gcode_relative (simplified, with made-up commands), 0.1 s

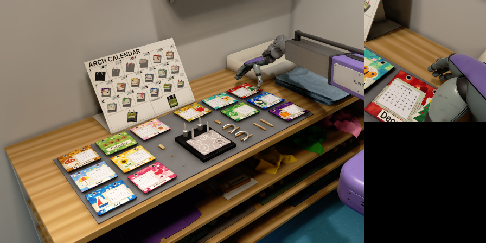R 861 -266 56, 0 37 -93, 100 7 3, 93, tips 15 -16 118, 21 109 116, 4 111 120, -13 112 116, -28 107 94. Base. Camera -196 902 785, 69 -51 -51, -62 -78 -6

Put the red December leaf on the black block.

G4 P0
